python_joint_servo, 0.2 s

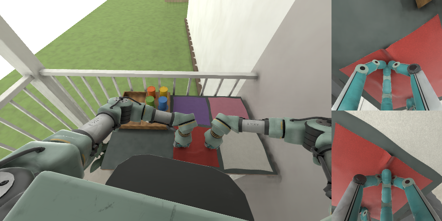R joints 71 34 -111 101 -135 74 46, 427 -167 13, 0 0 -100, -99 -16 0, 8, tips 0 -6 140, -5 3 137, 20 -12 127. L joints 61 10 -98 91 -148 94 66, 403 -15 14, 0 0 -100, 99 15 0, 1, tips 0 13 145, 10 -5 145, -2 -1 145. Torso joints 455. Base. Head 12 52. Camera 97 14 706, 61 12 -79, 20 -98 0
right.servo_j([1.236, 0.587, -1.936, 1.755, -2.354, 1.299, 0.803])
right.gripper.move(0.008)
right.move_thumb(0.000, -0.006, 0.140)
right.move_index(-0.005, 0.003, 0.137)
right.move_middle(0.020, -0.012, 0.127)
left.servo_j([1.064, 0.180, -1.711, 1.591, -2.575, 1.637, 1.160])
left.gripper.move(0.001)
left.move_thumb(0.000, 0.013, 0.145)
left.move_index(0.010, -0.005, 0.145)
left.move_middle(-0.002, -0.001, 0.145)
torso.move(0.455)
base.move(0.000, 0.000, 0.000)
head.move(0.201, 0.901)

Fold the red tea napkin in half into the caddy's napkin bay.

right.servo_j([1.237, 0.587, -1.935, 1.755, -2.352, 1.299, 0.802])
right.gripper.move(0.020)
right.move_thumb(0.000, 0.006, 0.133)
right.move_index(-0.017, -0.010, 0.125)
right.move_middle(0.022, -0.013, 0.128)
left.servo_j([1.061, 0.179, -1.712, 1.586, -2.574, 1.634, 1.158])
left.gripper.move(0.000)
left.move_thumb(0.000, 0.011, 0.146)
left.move_index(0.008, -0.004, 0.146)
left.move_middle(0.000, 0.000, 0.146)
head.move(0.203, 0.901)
